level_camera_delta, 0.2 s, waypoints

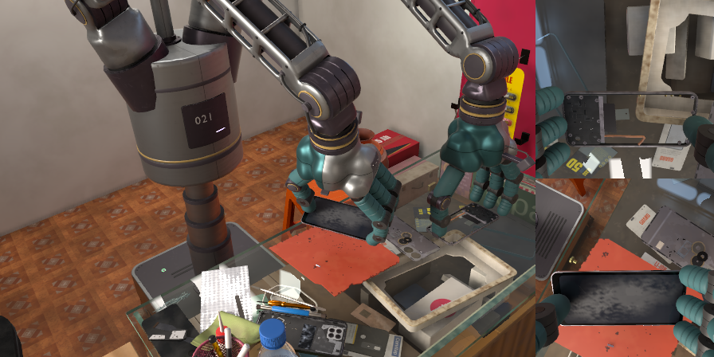R 102 611 833, 10 93 35, 89 7 -45, 124, tips 0 -79 232, 37 74 234, 0 74 234, -37 73 234. L 383 678 892, 0 100 0, -85 0 -53, 136, tips 0 83 232, 37 -81 235, 0 -81 235, -37 -81 235. Camera 1659, -5 52 85, 100 9 0

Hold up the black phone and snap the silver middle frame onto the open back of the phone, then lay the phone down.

R500499500500500500485t500518500i500490500m500490500r500490500 L500503500500500500501t500500500i500500500m500500500r500500500
